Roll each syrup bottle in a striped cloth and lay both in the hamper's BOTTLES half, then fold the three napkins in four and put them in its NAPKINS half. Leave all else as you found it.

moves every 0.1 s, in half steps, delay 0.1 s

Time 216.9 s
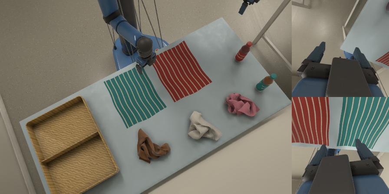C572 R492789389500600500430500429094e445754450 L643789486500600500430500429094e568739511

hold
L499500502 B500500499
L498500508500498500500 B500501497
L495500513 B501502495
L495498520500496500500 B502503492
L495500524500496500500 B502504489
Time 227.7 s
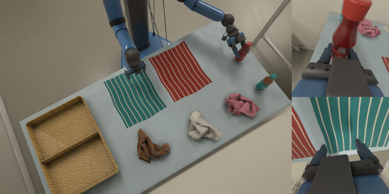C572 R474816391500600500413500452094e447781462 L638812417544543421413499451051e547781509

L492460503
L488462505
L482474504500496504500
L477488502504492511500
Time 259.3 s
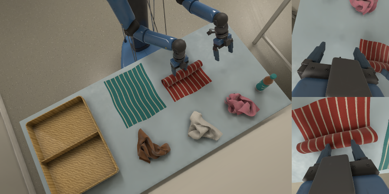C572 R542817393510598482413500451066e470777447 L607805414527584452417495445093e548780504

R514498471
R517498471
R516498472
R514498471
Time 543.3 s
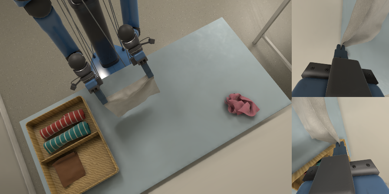C572 R443757327546560434521421443002e387784405 L498750357546558432481581556001e470780442

R479494510490500515500 L487530516492500516500
R485496508492500512500 L489520512494500513500
R491496504 L495510506496500507500
R497498501499502502500
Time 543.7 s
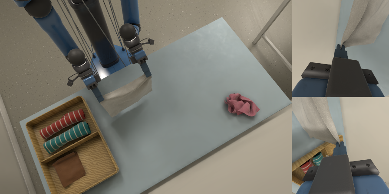C572 R439756329540559430529419449002e386785408 L496756360540559430472581551001e470783451

hold
hold
hold
hold
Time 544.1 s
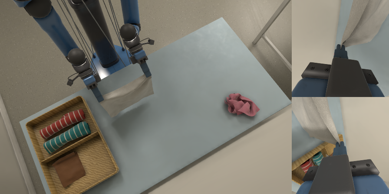C572 R439755329539559429529419448002e386785408 L496756360540559430471581551001e470783452

hold
hold
hold
hold
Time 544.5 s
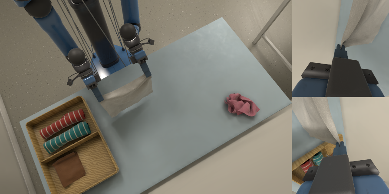C572 R439755329539559429529419448002e386785408 L496756360540559430471581551001e470783452

hold
hold
hold
hold
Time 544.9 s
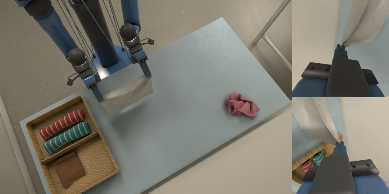C572 R439755329539559429529419448002e386785408 L496756360540559430471581551001e470783452

hold
hold
hold
hold
hold
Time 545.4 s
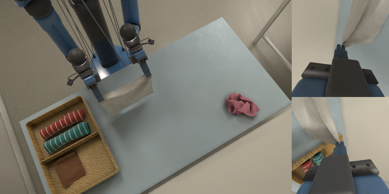C572 R439755329539559429529419448002e386785408 L496756360540559430471581551001e470783452

hold
R500504500 L500506500
R500510500 L502514501
R498516499 L502520501
